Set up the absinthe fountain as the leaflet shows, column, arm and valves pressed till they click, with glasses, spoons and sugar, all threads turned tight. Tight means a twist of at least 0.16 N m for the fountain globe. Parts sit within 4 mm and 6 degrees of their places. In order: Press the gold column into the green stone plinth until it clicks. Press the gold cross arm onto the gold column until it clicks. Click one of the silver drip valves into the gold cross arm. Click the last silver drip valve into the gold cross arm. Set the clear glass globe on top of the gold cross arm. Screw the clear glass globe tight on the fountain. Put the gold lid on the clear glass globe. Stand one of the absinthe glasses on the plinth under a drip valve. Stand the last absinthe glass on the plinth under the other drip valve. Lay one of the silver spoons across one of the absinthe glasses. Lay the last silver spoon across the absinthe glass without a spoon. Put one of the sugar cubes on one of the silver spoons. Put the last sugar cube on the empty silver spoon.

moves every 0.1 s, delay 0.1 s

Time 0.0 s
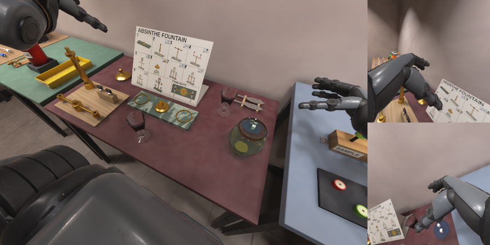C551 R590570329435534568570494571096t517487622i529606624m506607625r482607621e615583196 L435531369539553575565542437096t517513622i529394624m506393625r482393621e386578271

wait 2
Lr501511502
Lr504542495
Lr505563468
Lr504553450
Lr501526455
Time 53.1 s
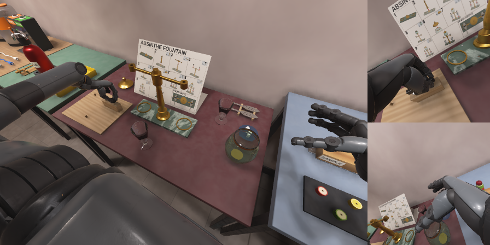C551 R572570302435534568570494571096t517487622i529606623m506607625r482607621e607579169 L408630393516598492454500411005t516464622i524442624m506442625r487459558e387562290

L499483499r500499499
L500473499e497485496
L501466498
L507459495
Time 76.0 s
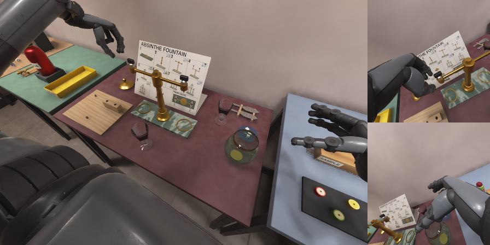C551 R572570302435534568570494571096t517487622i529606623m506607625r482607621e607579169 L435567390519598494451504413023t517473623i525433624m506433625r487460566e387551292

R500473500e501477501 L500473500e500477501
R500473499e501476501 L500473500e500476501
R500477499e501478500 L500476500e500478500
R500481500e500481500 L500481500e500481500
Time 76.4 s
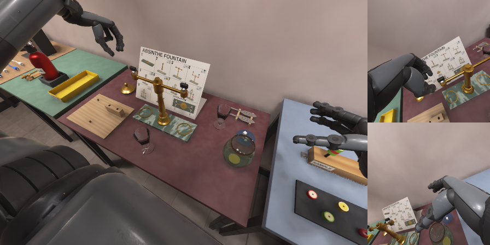C551 R572568302435534568570493571096t517487622i529606623m506607625r482607621e607578170 L435566390519598494451504413023t517473623i525433624m506433625r487460566e388550293

R500481500e500480500 L500481500e500481500
R500481500e500480500 L500481500e500480500
R500482500e500481500 L500481500e500481500
R500482500e499482500 L501481500e500481500
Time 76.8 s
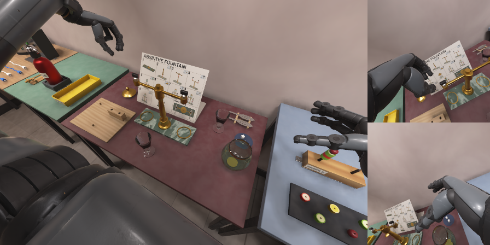C551 R572567302435534568570494571096t517487622i529606623m506607625r482607621e607578169 L435565390519598494451504413023t517473623i525433624m506433625r487460566e388550293

R500481500e499480500 L501481500e500480499
R500479500e500479500 L500479500e500479499
R500478500e500479500 L499479500e500479500
R500478500e500478500 L500479500e500479500
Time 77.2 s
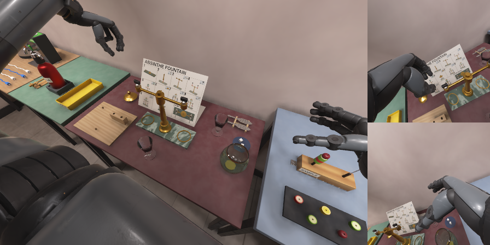C551 R572568302435534568570494571096t517487622i529606623m506607625r482607621e607578170 L435566390519598494451504413023t517473623i525433624m506433625r487460566e388550293

R500479500e500478499 L500479500e500478499
R500479500e500478499 L500478499e500478499
R500480500e499479499 L500479499e500479499
R500483500e498479498 L500483500e499479499
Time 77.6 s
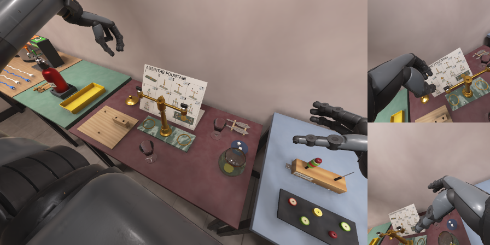C551 R572568302435534568570494571096t517487622i529606623m506607625r482607621e607578170 L435566390519598494451504413023t517473623i525433624m506433625r487460566e388550293

R500488500e498485498 L500489500e499484499
Re500493499 L500495500
hold
R501499500
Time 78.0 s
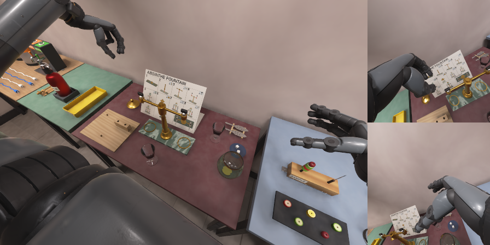C551 R572570302435534568570494571096t517487622i529606623m506607625r482607621e607579169 L435568390519598494451504413023t517473623i525433624m506433625r487460566e387551293

hold
hold
L506504496500503500500t500503500i500497500m500497500
L514510493501507500500t500508500i501492500m500491500
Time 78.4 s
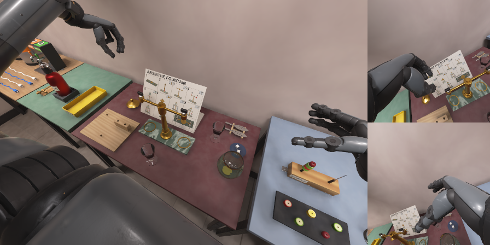C551 R573570302435534568570494571096t517487622i529606623m506607625r482607621e607578169 L435567390519598494451504413023t517473623i525433624m506433625r487460566e387551293

L524517488502512500500t500514500i501487500m500486500
L532523485502516500500t500517500i502483500m500483500e499505498
L536526482502518500500t500518500i502482500m500483500e501503501
L537527481502518499500t500519500i502482500m500482500e501502501
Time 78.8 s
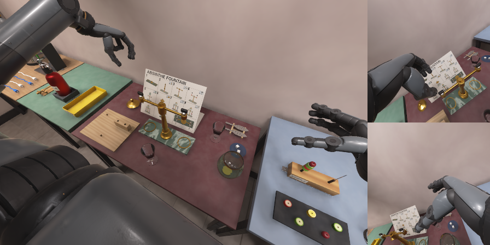C551 R573569302435534568570494571096t517487622i529606623m506607625r482607621e607578169 L444574386518598493438506422049t517485623i527421624m506420625r487460566e387553292

L537526481502518499500t500518500i502483500m500482500e502503504
Re500502501 L536525482502519499500t500516499i501485499m500484500e503502507
L536525482502519499500e503501508
L537524482502518499500e505497510
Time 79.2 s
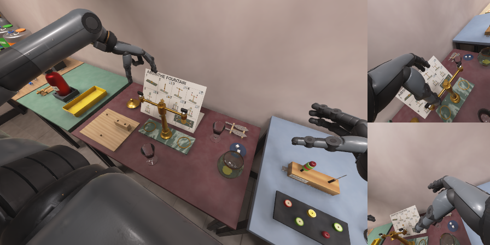C551 R573569302435534568570494571096t517487622i529606623m506607625r482607621e607578169 L460585378516598492419508442094t517508623i529398624m506398625r487460566e388554294

L537524481502518499500e506496512
L537523481502518498500e508493516
L537522480503518498500t500501500
L537522480503519499500
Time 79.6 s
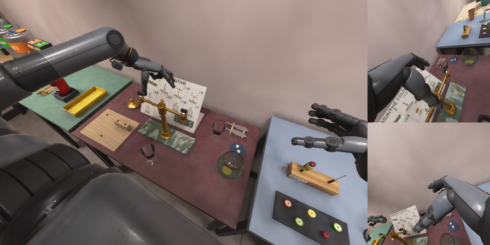C551 R573570302435534568570494571096t517487622i529606623m506607625r482607621e607579169 L476597370515598490406511467096t517512622i529394623m506393625r487460566e391552299

L538521480503519499500
L538520480503518499500
L539521480503518500500
L540521479503518500500
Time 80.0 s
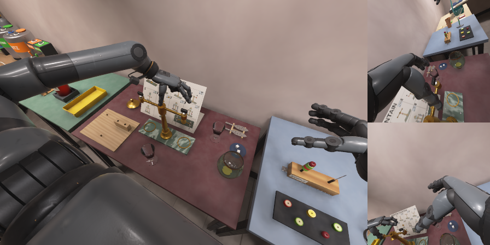C551 R573570302435534568570494571096t517487622i529606623m506607625r482607621e607579169 L492606361513599491401513495096t517513622i529394623m506393625r487460566e396551308

L541521478503518501500
L542522477504518501500
L543522477504518501500
L543523477503518501500
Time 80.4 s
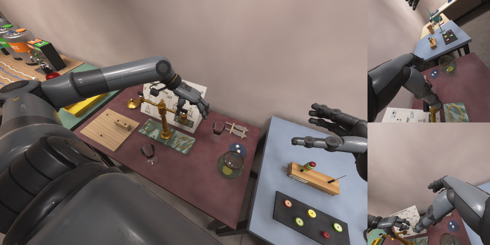C551 R573569302435535568570494571096t517487622i529606623m506607625r482607621e607579169 L510615351509599492403511522096t517513622i529394623m506393625r487460566e407566318

L543523478503518502500
L543524478503518502500
L544524478503518501500
L545524478503518501500e549518513
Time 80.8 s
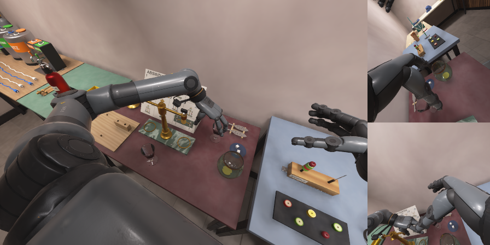C551 R573570302435534568570494571096t517487622i529606623m506607625r482607621e607579169 L529626341505600494413507548096t517513622i529394623m506393625r487460566e424579326

L545524478503518501500e551514511
L544524478503518501500
L543523479503518501500
L541520480502517501500
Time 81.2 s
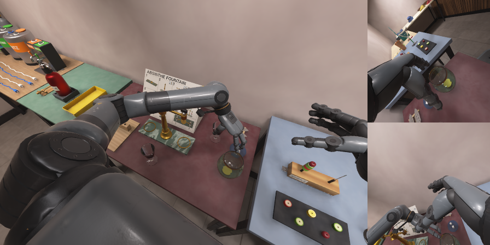C551 R573569302435534568570494571096t517487622i529606623m506607625r482607621e607579169 L548636332501600497429503571096t517513622i529394623m506393625r487460566e447586331

L532515485502512500500
L520510491501508500500
L509504496
L502501498500501499500
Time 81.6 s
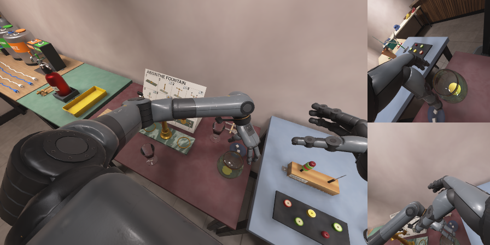C551 R572569302435534568570494571096t517487622i529606623m506607625r482607621e606579169 L561643325500600499444500583096t517513622i529394623m506393625r487460566e464588330

hold
hold
hold
L498507499
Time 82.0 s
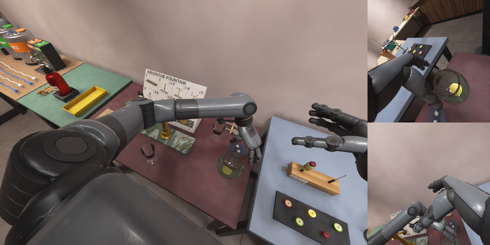C551 R573569302435534568570494571096t517487622i529606623m506607625r482607621e607579169 L562644325501600499445501584096t517513622i529394623m506393625r487460566e466589330

L494515497
R499500500 L490524495
L489528494
L490526494
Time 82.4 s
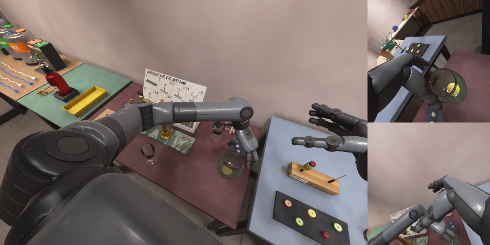C551 R572569302435534568570494571096t517487622i529606623m506607625r482607621e607579169 L560650324501600499445501584096t517513622i529394623m506393625r487460566e464591328

L493519495
L496510498
L499503499
hold
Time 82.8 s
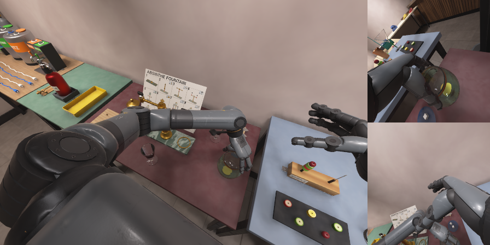C551 R572569302435534568570494571096t517487622i529606623m506607625r482607621e607579169 L557658322501600499445501584096t517513622i529394623m506393625r487460566e461594326

Lt500496502i500502501m500502500
Lt500494502i500504502m500505500
hold
Lt500496501i500505501m500504500
Lt500496500i500504500m500504500
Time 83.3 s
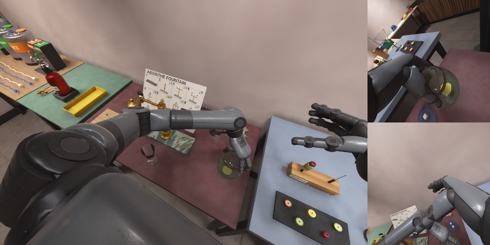C551 R572569302435534568570494571096t517487622i529606623m506607625r482607621e607579169 L557658322501600499445501584094t517508623i529398625m506397625r487460566e461594326

Lt500501500i500499500m500504500
Li500497499m500504500
Lm500505500
Lm500505500
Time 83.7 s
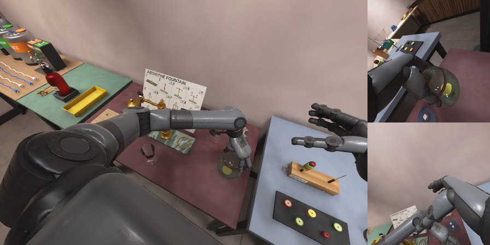C551 R572569302435534568570494571096t517487622i529606623m506607625r482607621e607579169 L557658322501600499445501584091t517508623i528400626m506402625r487460566e461594326

Lm500505500
Lt500494502i500499500m500502500
Lt500483503i500504501m500506500r500499498
Lt500473503i499509502m500511499r500500497
